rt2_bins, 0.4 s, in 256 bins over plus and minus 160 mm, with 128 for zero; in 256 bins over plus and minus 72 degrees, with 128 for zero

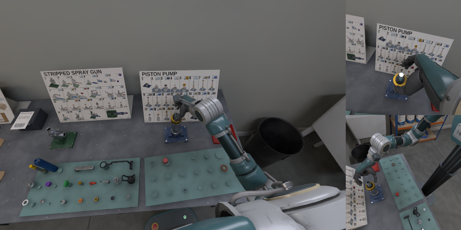R 509 -146 225, 16 43 -89, 93 -36 0, 63, tips 15 8 124, 23 86 125, 7 86 125, -10 41 66, -21 39 59. Base. Head -15 55. Camera 122 -23 783, 55 -15 -82, -26 -97 0

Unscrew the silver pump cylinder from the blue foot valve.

0 128 127 90 131 127 110 88 128 128 128 128 128 128 128 128 128 128 128 128 128 128 128 128 128 128 128 128
